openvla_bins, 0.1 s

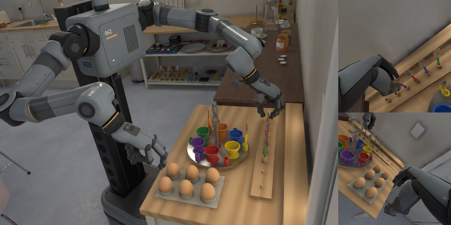R -62 137 763, 14 86 50, 95 2 -30, 67, tips 16 5 123, 27 88 124, 6 89 125, -13 40 66. L 354 5 968, 14 86 49, -92 -7 38, 14, tips 17 -31 123, 25 -60 124, 6 -63 124, -13 -40 67. Base. Camera 655, -14 -85 -50

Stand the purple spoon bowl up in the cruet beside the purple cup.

128 128 128 128 128 128 178 128 128 128 128 128 128 128 128 128 128 128 128 128 128 128 128 128 128 21 128 128 128 129 129 128 128 130 128 128 128 128 128 128 128
